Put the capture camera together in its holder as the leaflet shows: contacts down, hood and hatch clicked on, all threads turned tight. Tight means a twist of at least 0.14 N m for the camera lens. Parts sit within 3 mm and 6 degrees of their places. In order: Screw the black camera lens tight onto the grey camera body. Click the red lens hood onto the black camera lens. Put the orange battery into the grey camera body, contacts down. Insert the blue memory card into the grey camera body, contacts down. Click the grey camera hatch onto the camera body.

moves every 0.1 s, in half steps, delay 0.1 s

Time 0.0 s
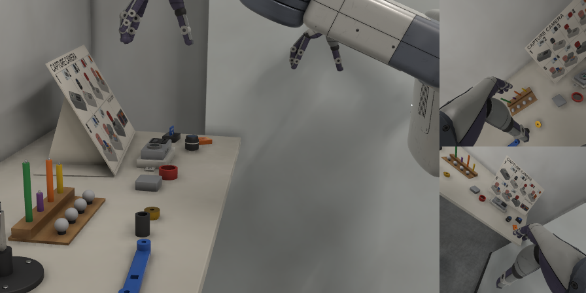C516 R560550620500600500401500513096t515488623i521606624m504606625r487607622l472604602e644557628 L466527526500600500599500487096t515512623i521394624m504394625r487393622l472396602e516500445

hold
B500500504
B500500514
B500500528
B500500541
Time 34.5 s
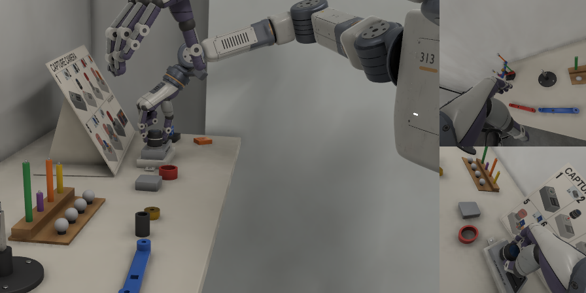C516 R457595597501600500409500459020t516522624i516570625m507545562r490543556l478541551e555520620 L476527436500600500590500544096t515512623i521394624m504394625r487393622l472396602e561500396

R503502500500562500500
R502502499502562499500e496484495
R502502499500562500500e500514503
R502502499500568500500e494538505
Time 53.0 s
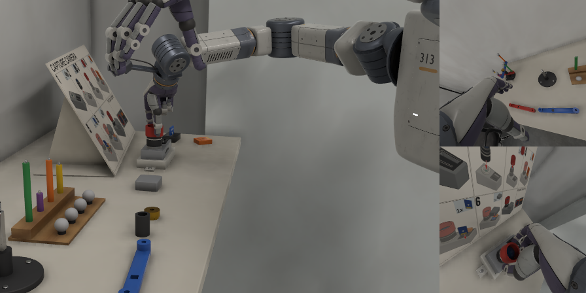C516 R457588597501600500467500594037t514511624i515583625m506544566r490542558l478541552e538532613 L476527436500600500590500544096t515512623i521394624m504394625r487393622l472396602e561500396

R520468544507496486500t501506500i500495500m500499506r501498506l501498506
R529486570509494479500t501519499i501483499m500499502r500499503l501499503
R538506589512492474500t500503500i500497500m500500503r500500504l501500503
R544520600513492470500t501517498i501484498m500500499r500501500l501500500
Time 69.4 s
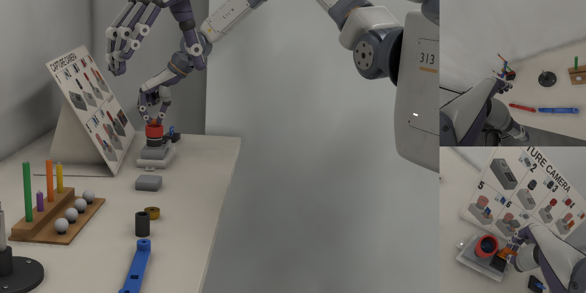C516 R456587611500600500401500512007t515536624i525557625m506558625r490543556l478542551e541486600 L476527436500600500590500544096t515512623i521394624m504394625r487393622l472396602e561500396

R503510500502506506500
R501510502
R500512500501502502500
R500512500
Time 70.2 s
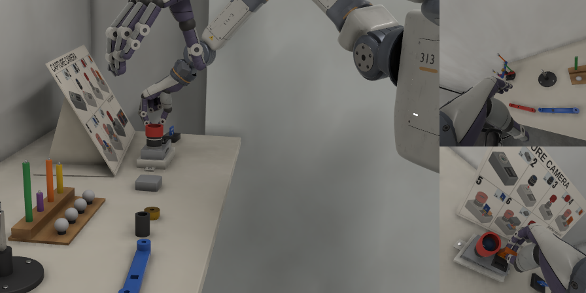C516 R456591612496600502401496515007t515536624i525557625m506558625r490543556l478542551e538486598 L476527436500600500590500544096t515512623i521394624m504394625r487393622l472396602e561500396

R500514500
R501514502t505526489i496486494
R501514502
R501514502
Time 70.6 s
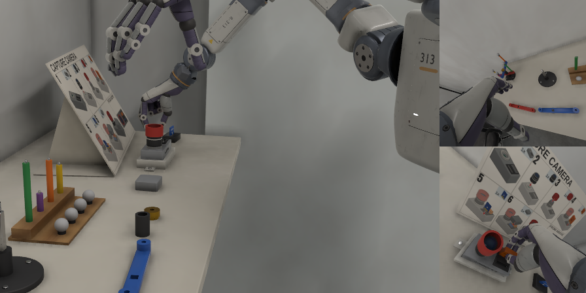C516 R456594612496600502401496515007t515536624i524557625m506558625r490543556l478542551e537487598 L476527436500600500590500544096t515512623i521394624m504394625r487393622l472396602e561500396

R498514501
R498516501
R500516500
R501516502
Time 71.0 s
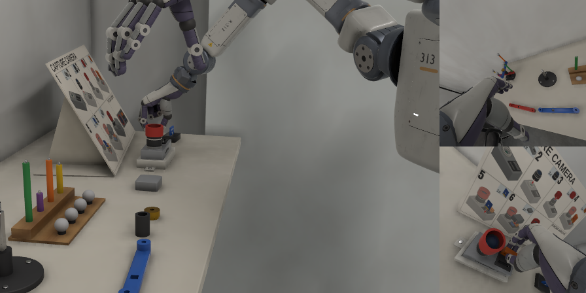C516 R456596612496600502401496515007t516536624i523558625m506558625r490543556l478542551e536489599 L476527436500600500590500544096t515512623i521394624m504394625r487393622l472396602e561500396

R501512502
R500510503
R498500501
hold
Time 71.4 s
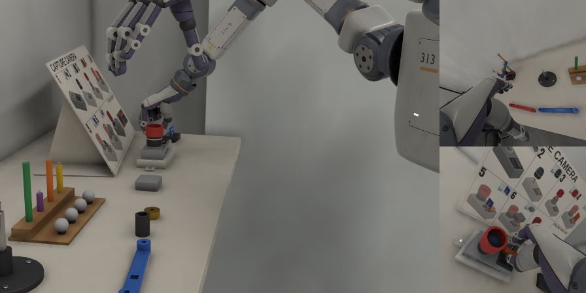C516 R456598612496600502401496515007t516536624i523558625m506558625r490543556l478542551e535490599 L476527435500600500590500544096t515512623i521394624m504394625r487393622l472396602e561500396

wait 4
Rt503518493i498490496m499491495
R498498501t501505498i500497499m500497499
Rt500499500i500501500m500501500
R500496503t500497500i500503500m500504500
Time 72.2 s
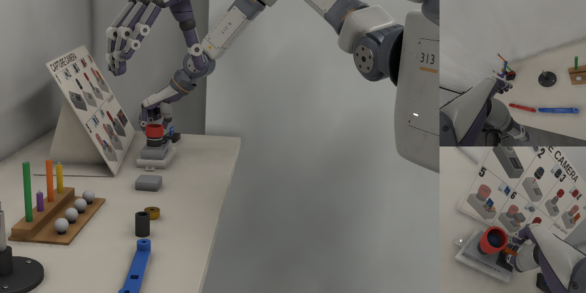C516 R456598612497600502401496515008t516535624i523558625m506558625r490543556l478542551e536490599 L476527436500600500590500544096t515512623i521394624m504394625r487393622l472396602e561500396

R501488504t500496500i500505500m500505500
R501480507
R506476522500502500500
R508478543499504498500t500501500i500499500m500499500r500499502l501498503
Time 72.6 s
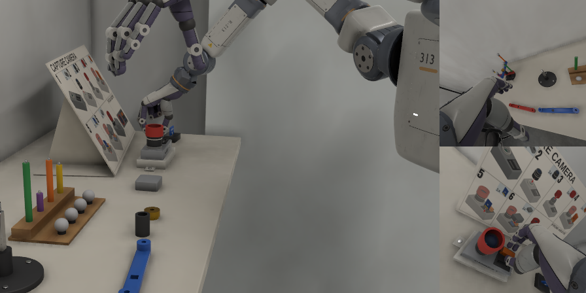C516 R456595613496600502401496515018t516530624i524563625m506563625r490543556l478542551e538488599 L476527436500600500590500544096t515512623i521394624m504394625r487393622l472396602e561500396

R512486572499504498500t500501500i500499500m500499500r500498506l500498505e531514529
R513494592499504498500r500498504l500499504
R517500605499506498500r500498506l500499502
R516504608499506498500i500501500r500499505l500500502
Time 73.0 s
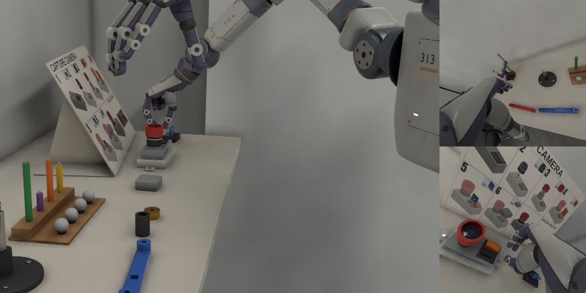C516 R458592624497600501402497518016t516531624i524562625m506563625r490541560l478540555e542491604 L476527436500600500590500544096t515512623i521394624m504394625r487393622l472396602e561500396

R518506609499506498500
R518506606500506497500
R515506593500506497500r500500501l501500502
R513506576500504497500r500500501
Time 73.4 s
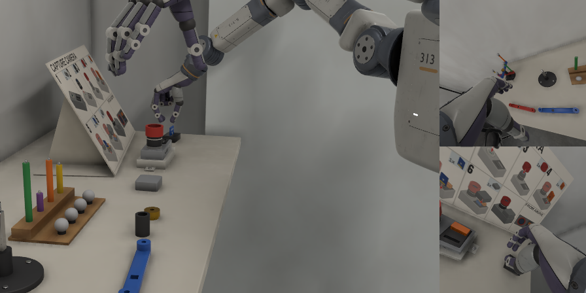C516 R462593648499600500403499522017t516531624i524563625m506563625r490540565l478540557e547503612 L476527436500600500590500544096t515512623i521394624m504394625r487393622l472396602e561500396

R508506549
R504506526500502500500l500500501
R501504510l500500501
hold
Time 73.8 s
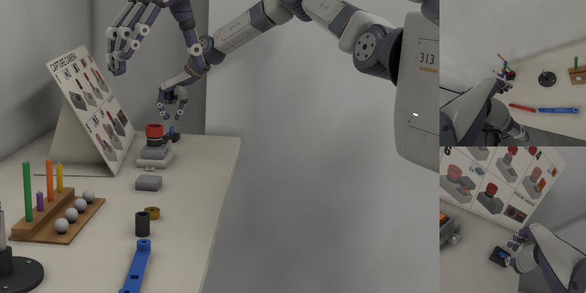C516 R464594656500600500403500524017t516531624i524563625m506563625r490540566l479539558e547507614 L476527436500600500590500544096t515512623i521394624m504394625r487393622l472396602e561500396

hold
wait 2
R500506500
R500514500
R500528500502500499500
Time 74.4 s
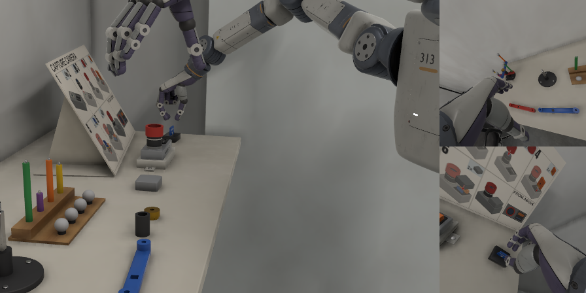C516 R464595657499600500403500524017t516531624i524563625m506563625r490540566l479539559e547507614 L476527436500600500590500544096t515512623i521394624m504394625r487393622l472396602e561500396

R498536501t499503500i500496500m500496500
R498534501
R500524500t500503500i500496500m500496500
R500514500t500503500i500496500m500496500
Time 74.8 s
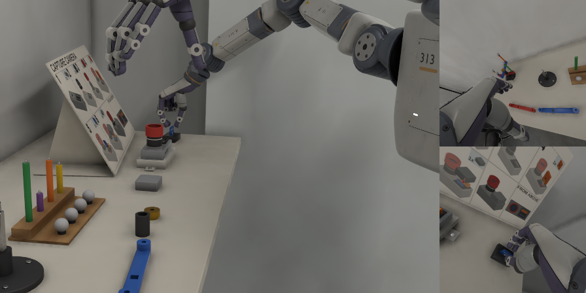C516 R463601657500600500403500524012t515533624i524560625m506560625r490540566l479539559e546511614 L476527436500600500590500544096t515512623i521394624m504394625r487393622l472396602e561500396

Rt500503500i500496500m500496500
R500502500i500496500m500496500
Rt500503500i500495500m500495500
Rt500503500i500495500m500496500
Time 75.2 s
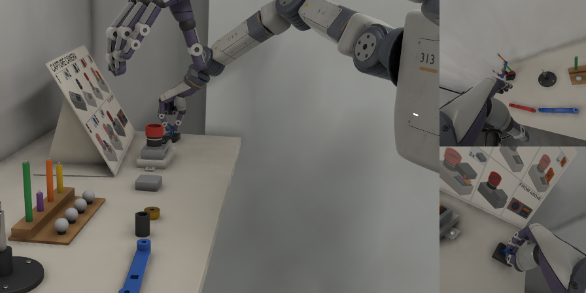C516 R463602657500600500403500524004t515536624i524556625m506555625r490540566l479539559e546512615 L476527436500600500590500544096t515512623i521394624m504394625r487393622l472396602e561500396

Rt500503500m500501500
Rt501509497i499496498m500496498r500500499
R500498500t502519492i498492496m499491495r500500497l500500497
R500490500t503526488i497488494m499486493
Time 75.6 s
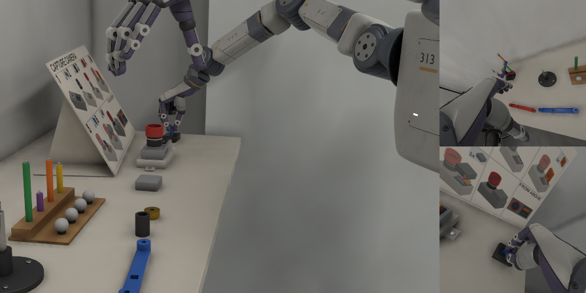C516 R463602657500600500403500524001t515537624i524553626m506554625r490540566l479539559e546512615 L476527436500600500590500544096t515512623i521394624m504394625r487393622l472396602e561500396

R500474500r500500497l501500497
R502452499t503525489i496487494m498486493r500500497l501501498
R501438489r500500497l501501498
R499434472500498500500r500500497l500500498
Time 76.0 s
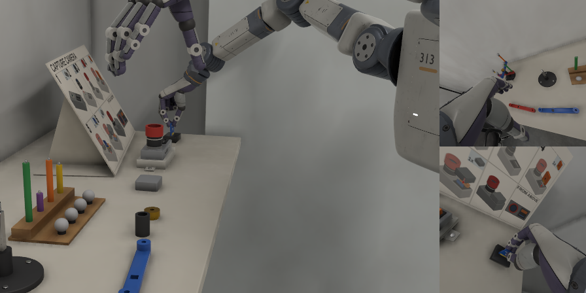C516 R463598657500600500403500524000t516539623i524552625m509553625r490540562l479540556e546509614 L476527436500600500590500544096t515512623i521394624m504394625r487393622l472396602e561500396

R498446446500496500500r500500497l500500498
R497466420500492500500
R496486398499490498500r500501497l500501498
R495496385500490500500
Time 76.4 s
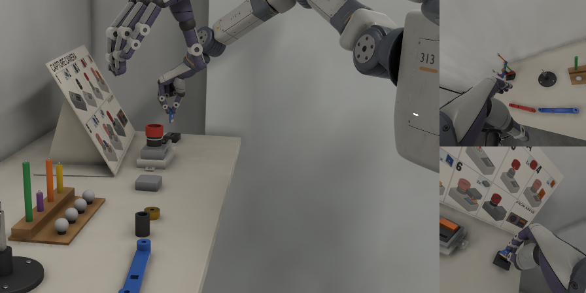C516 R463588647500600501402500522000t516539624i523553625m509552625r490540559l479540553e548497610 L476527436500600500590500544096t515512623i521394624m504394625r487393622l472396602e561500396

R496500379500490500500
R496502379500490500500m496487492r499501499l500501499
R496504392497490500500
R496506413497492500500
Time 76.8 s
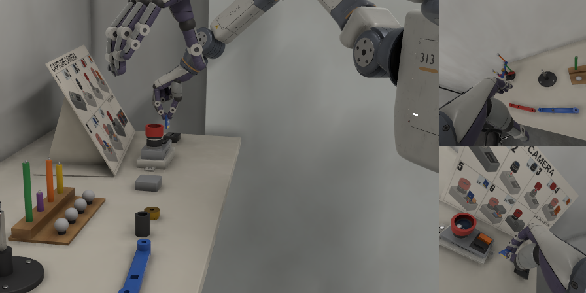C516 R462587625500600501401500515000t516539624i523553625m509552625r490541557l478541552e546486603 L476527436500600500590500544096t515512623i521394624m504394625r487393622l472396602e561500396

R499508440r500502499
R499508469500498500500
R499506487
R499502496
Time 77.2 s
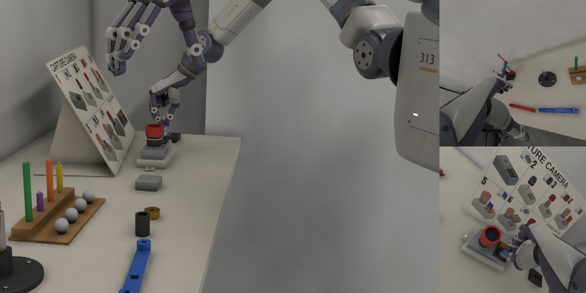C516 R462589612500600500401500511000t516539624i523553625m509552625r490543556l478542551e543483598 L476527436500600500590500544096t515512623i521394624m504394625r487393622l472396602e561500396

hold
hold
Ri498488495m496486492
hold
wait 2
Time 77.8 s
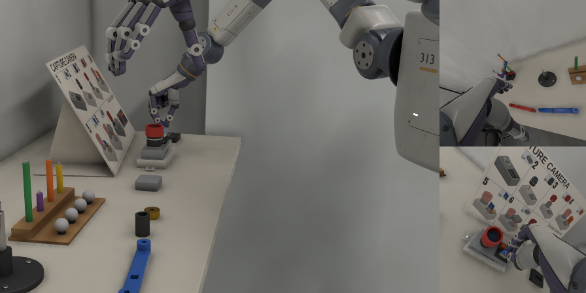C516 R461589611500600500401500511000t516539624i524553625m508552625r490543556l478542551e542483598 L476527436500600500590500544096t515512623i521394624m504394625r487393622l472396602e561500396

R500502500501498502500
R500504500501496504500
R503506500502494506500
R504508502504494507500
R504510502502494506500
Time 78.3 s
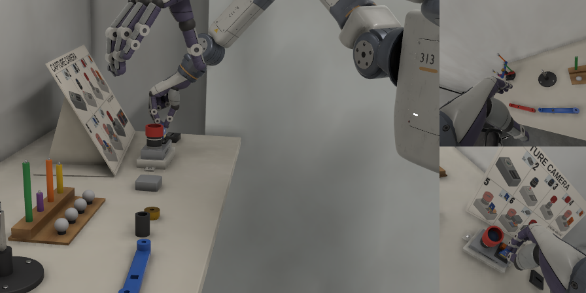C516 R462590611497600501400497509000t516539624i524553625m508552625r490543556l478542551e545485601 L476527436500600500590500544096t515512623i521394624m504394625r487393622l472396602e561500396

R500514500501496504500
R500516500
R500516500
R500514500
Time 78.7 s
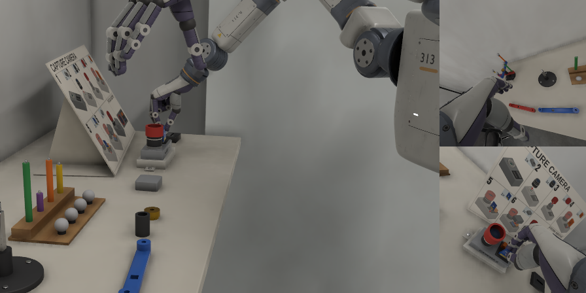C516 R462592611494600502400494506000t516539624i524553625m508552625r490543556l478542551e545487603 L476527436500600500590500544096t515512623i521394624m504394625r487393622l472396602e561500396

R500512500
hold
hold
hold
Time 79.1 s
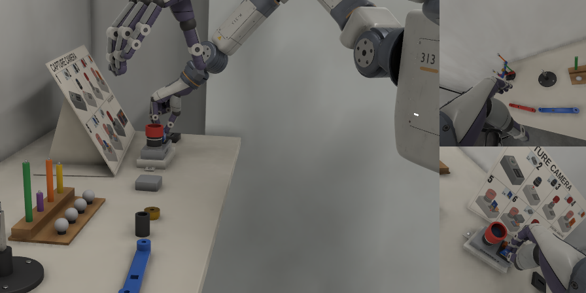C516 R462593611494600502400494506000t516539624i524553625m508552625r490543556l478542551e545488603 L476527436500600500590500544096t515512623i521394624m504394625r487393622l472396602e561500396

R500512500
R500516500
R501518502
R501520502
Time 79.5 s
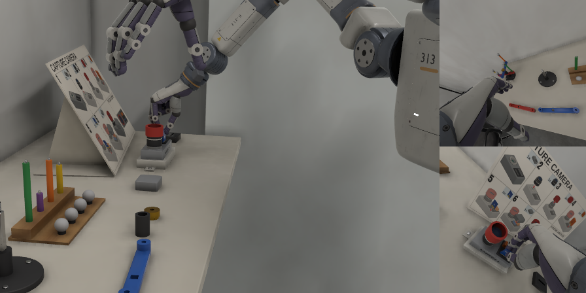C516 R462594611494600503400494506000t516539624i524553625m508552625r490543556l478542551e545489604 L476527436500600500590500544096t515512623i521394624m504394625r487393622l472396602e561500396

Rt503525488i497489495
hold
hold
R502508499t502519492i498492497m497489494
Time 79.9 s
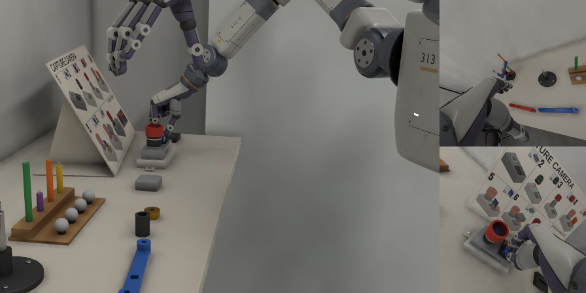C516 R462595611494600503400494506000t516540623i524553625m508552625r490543556l478542551e544489604 L476527436500600500590500544096t515512623i521394624m504394625r487393622l472396602e561500396

R500506500t501506498i499497499m499496498
R500500500t500499500i500501500m501501500
R501496502t500497500i500503500m502503500
R501486502t500495500i500505500m501505500
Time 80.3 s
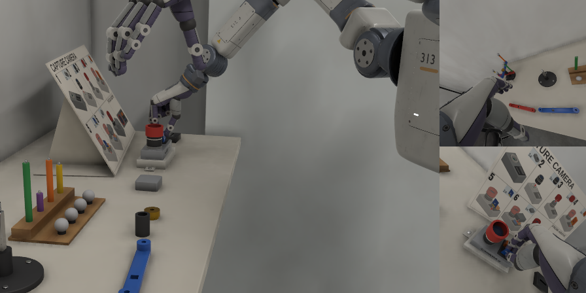C516 R462595611494600502400494506000t516538624i524554625m507553625r490543556l478542551e544489604 L476527436500600500590500544096t515512623i521394624m504394625r487393622l472396602e561500396

R503474500t500494500i500506499m500508499r500498504l501498502
R507472499500502497500t499496501i500505500m499506500r500499503l500499503
R513480497498506494500t499499500i500503500r500498507l501498506
R516494497496508493500t499501501m499500501r500500504l500499505
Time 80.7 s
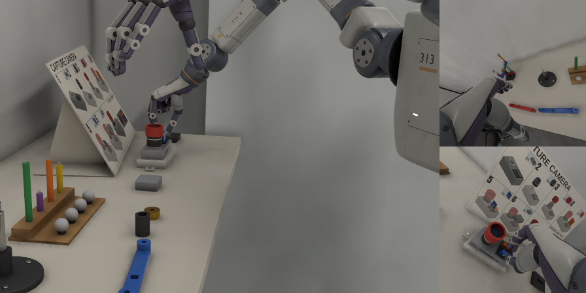C516 R463591611496600502400495507013t515532624i524560625m508561625r490542559l478540553e545485602 L476527436500600500590500544096t515512623i521394624m504394625r487393622l472396602e561500396

R516502497496506493500t500501500r500499503l500499502
R513510499498504494500r500500502l500500502
R506514500r500500502
R503518500r500500502
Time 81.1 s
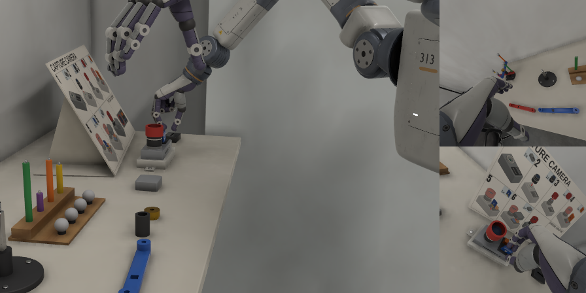C516 R465591611500600500401500511012t515533624i524561625m507561626r490541563l478539557e545483600 L476527436500600500590500544096t515512623i521394624m504394625r487393622l472396602e561500396

R500520500r500500502l501500501
R500526500i500501501m499501500
R500528500r500499501l500500501
R501526502
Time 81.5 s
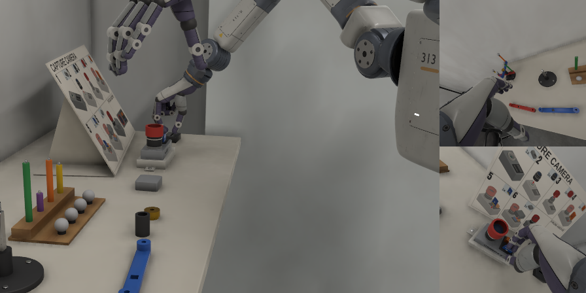C516 R465594611499600500401499511010t515533624i523559625m506559625r490541565l479539559e543485601 L476527435500600500590500544096t515512623i521394624m504394625r487393622l472396602e561500396

R501522502i500503501m500502500
Ri501504502m500502501
Ri501505502m500502501
R501518502m500502501
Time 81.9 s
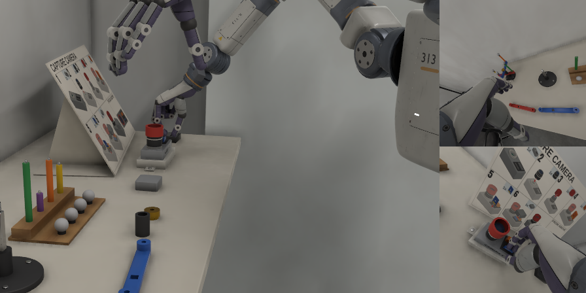C516 R465595611499600500401499511010t515533624i523558624m506560625r490540566l478539559e543486601 L476527435500600500590500544096t515512623i521394624m504394625r487393622l472396602e561500396

Ri501506502
Ri501507502m501502501
R503516500
R503510500i501508502m501503501
R501494502
R500472500i501508502m500502501
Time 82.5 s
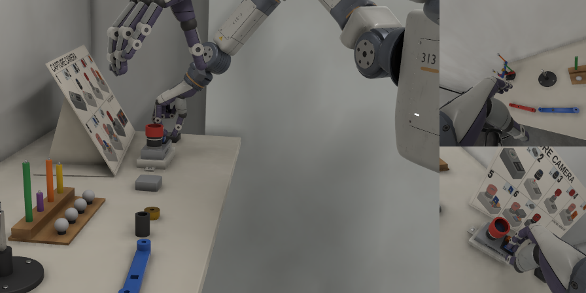C516 R466595611499600500401499511012t515533624i523560625m507561625r490540566l478539559e544486601 L476527436500600500590500544096t515512623i521394624m504394625r487393622l472396602e561500396

R496448493i501505501m500499500
R497434479i500497499
R497440457t500487500i499507498m500510499
R495460433t500476501i499519499m500523500
